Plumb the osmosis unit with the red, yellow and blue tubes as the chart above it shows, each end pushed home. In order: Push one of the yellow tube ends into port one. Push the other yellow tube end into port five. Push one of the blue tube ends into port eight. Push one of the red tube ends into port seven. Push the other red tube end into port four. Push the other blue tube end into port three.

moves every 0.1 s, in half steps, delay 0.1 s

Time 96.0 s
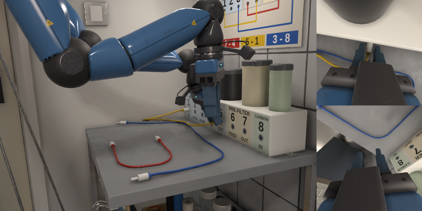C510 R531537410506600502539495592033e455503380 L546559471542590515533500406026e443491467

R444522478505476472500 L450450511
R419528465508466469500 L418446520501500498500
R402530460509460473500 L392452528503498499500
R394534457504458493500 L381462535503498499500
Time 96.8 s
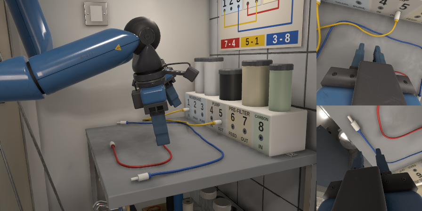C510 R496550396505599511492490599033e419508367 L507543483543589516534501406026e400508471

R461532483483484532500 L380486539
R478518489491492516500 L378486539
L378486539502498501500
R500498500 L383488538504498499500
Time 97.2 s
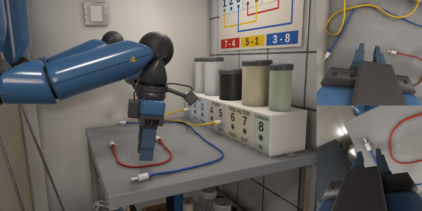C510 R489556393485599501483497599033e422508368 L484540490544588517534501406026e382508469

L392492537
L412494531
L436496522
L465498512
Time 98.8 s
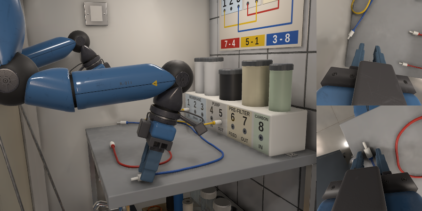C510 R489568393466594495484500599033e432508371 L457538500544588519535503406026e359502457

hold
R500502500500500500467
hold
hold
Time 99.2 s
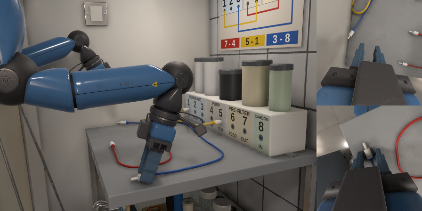C510 R488569393466594494484500599033e432508371 L456537499544588519535503406026e359502457

hold
hold
hold
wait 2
R504478501502510492500
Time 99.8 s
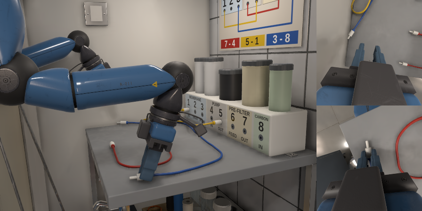C510 R488569393466594494484500599013e432508371 L456538499544588519535503406026e359502457

R511454506505524485500
R522448511507542485500
R531452514508556488500
R540460519508564496500
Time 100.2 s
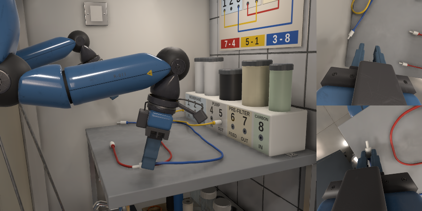C510 R492560394476597505507497600013e430508370 L456537499544588519535503406026e359502457

R546470521505568504500
R548478522503570509500
R548482522502570513500
R548486522501570515500
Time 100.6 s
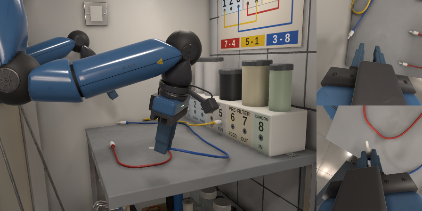C510 R502554399479596520556495583013e438507371 L456538499544588519535503406026e359502457

R548488522500570513500
R550492522500572506500
R551494525499572502500
R551494525500572500500
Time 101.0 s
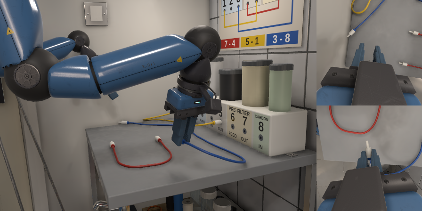C510 R513551404486594531591500541013e444506372 L456537499544588519535503406026e359502457

R551496523500572500500
R553500523501572498500
R553502523499572497500
R553504523500572500500
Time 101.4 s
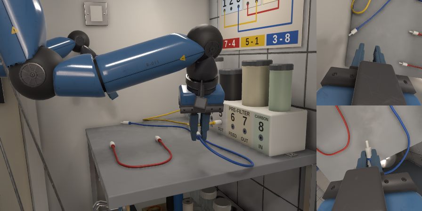C510 R523551409501594534600500495013e445506373 L456538499544588519535503406026e359502457

R555508524500572500500
R557510525500572500500
R562512524501570498500
R564514525500568500500
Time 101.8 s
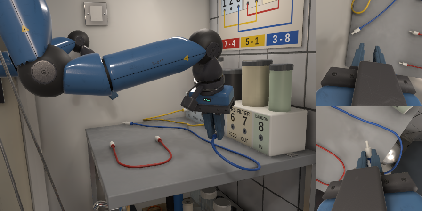C510 R537553415520594527578501438013e450505376 L456537499544588519535503406026e359502457

R565516525500564500500
R562518524498554499500
R554518522498542499500
R541516515501528498500
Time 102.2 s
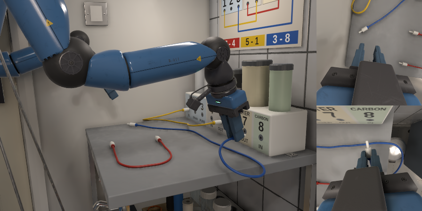C510 R550557420529594516547500412013e458502381 L456537499544588519535503406026e359502457

R529512509501518498500
R515506505
R504500501500502500500
hold
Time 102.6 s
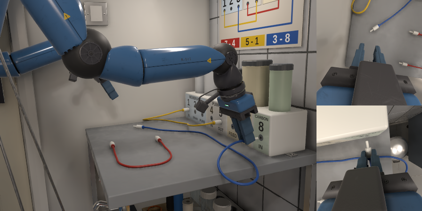C510 R557559422532594511533500406013e464498385 L456538499544588519535503406026e359502457

hold
hold
hold
hold
R502500501
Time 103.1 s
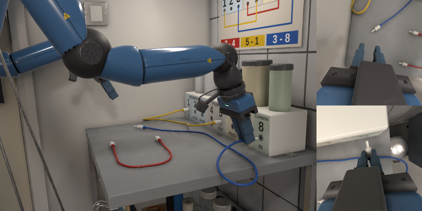C510 R556559422532594511533500406013e464498385 L456538499544588519535503406026e359502457

R508498502
R511496504
R511498504
R510500503
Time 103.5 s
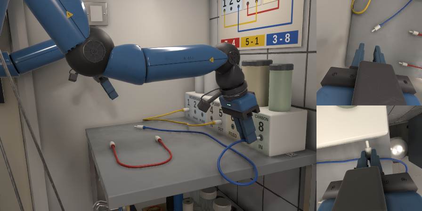C510 R558559423532594511533500406013e466497385 L456537499544588519535503406026e359502457

R510500503
R511500504
R515500505
R521500507
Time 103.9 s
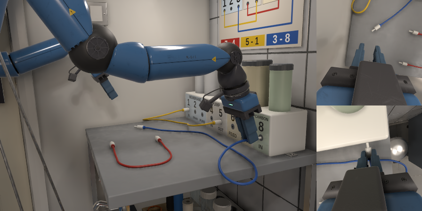C510 R559559423531594511533500406013e468496386 L456537499544588519535503406026e359502457

R519502506
R515502505
R515500505
R519500506
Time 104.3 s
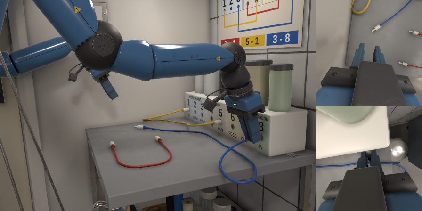C510 R561559424531594511533500406013e470495387 L456537499544588519535503406026e359502457

R523500507
R527500509
R527500509
R527500509
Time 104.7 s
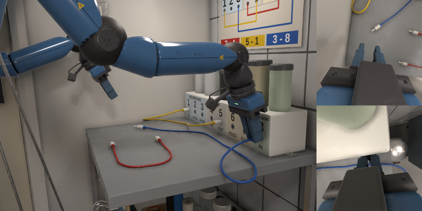C510 R563559424530595511533500406013e473493388 L456537499544588519535503406026e359502457

R532500510
R506504502501500498500
R506502502501500496500
hold
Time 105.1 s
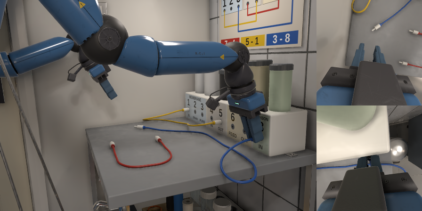C510 R563559424530595511533500406013e473492388 L456537499544588519535503406026e359502457

R506502502
hold
hold
R504500501501500496500
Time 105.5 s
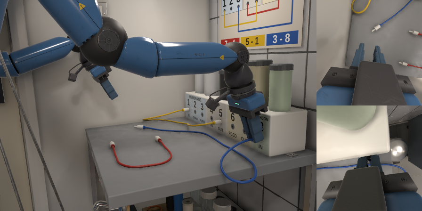C510 R563559424530595511533500406013e472493388 L456537499544588519535503406026e359502457

R500500500
hold
hold
hold
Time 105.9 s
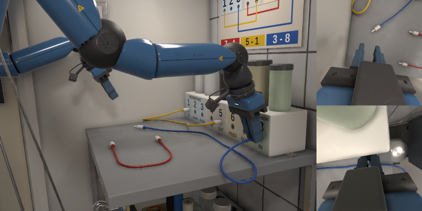C510 R563559424531594511533500406013e471494388 L456538500544588519535503406026e359502457

R500500500500500500513
hold
hold
R498500499
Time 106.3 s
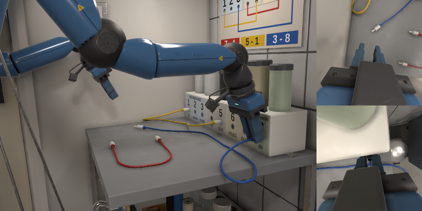C510 R563559424531594511533500406024e471494388 L456537499544588519535503406026e359502457

hold
hold
R489482503501496498500
R468452507499488496500
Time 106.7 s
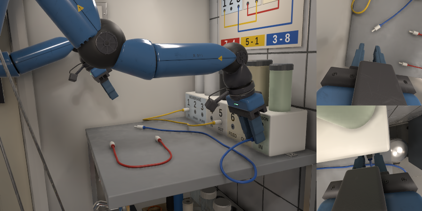C510 R562559424531594511533500406026e471494387 L456538499544588519535503406026e359502457

R443438521498472493500
R416446540499452489500
R399466552500438485500
R393482558502432486500
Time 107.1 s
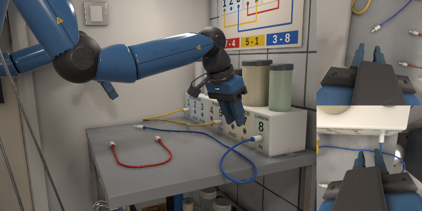C510 R548548431534592520557496418026e459500385 L456538499544588519535503406026e359502457

R394494562504430489500
R396502563506430494500
R396510563507428498500
R394514561508426502500
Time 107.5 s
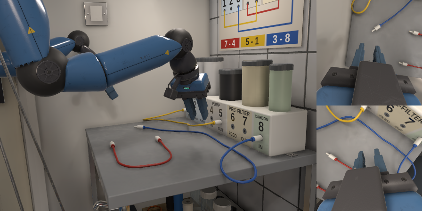C510 R525547444525589538590493457026e444506380 L456537499544588519535503406026e359502457

R395520559506426506500
R402526557504430508500
R415532548501440509500
R438532537502454507500
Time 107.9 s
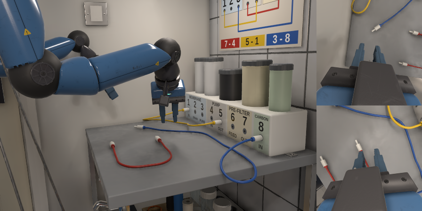C510 R503551456498588548600497509026e440506380 L456537499544588519535503406026e359502457

R464524522501472504500
R485510508
R496502501
hold
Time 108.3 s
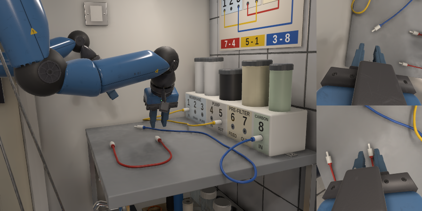C510 R496556460488588547597500526026e442506382 L456538500544588519535503406026e359502457

R498500499500498500500
hold
hold
R502524501502500501500
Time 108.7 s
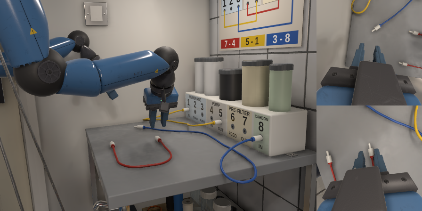C510 R496556460488588547596500527026e442506382 L456538499544588519535503406026e359502457

R504548501502498501500
R502550501
R501538503500498500500
R499528502
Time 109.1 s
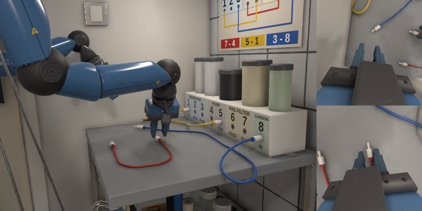C510 R497565460487587547596500528026e442506382 L456537499544588519535503406026e359502457

R500518500
R498510499
R500502500
R500500500500500500474
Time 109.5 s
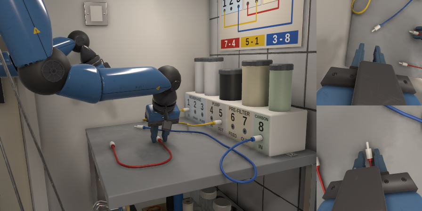C510 R497568461486587547596500528026e443505383 L456537499544588519535503406026e359502457

hold
hold
hold
hold
hold
